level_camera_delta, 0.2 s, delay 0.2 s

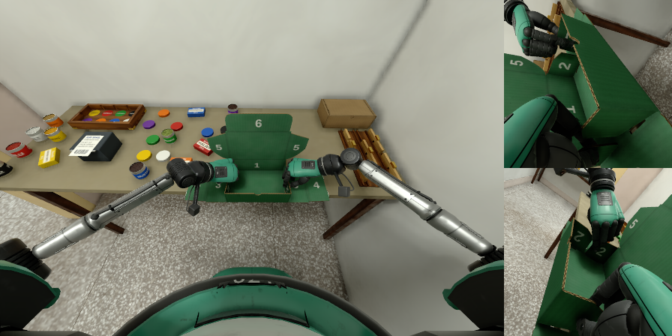R 126 521 315, -28 96 2, -94 -28 20, 0, tips 14 39 124, 17 51 125, 7 45 63, -10 42 56, -22 42 51. L -85 521 354, -5 83 56, -100 0 -9, 0, tips 13 -39 124, 17 -50 125, 6 -45 62, -10 -43 56, -22 -42 51. Base. Head 0 49. Camera 1344, 0 80 60, 100 0 0

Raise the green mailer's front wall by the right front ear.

R500508499500500500501t506526488i506473485m500500501r500500500l501499500 L499508500498500501501t509459475i510541470m500500500r500500500l500500500 B500500500 E499500
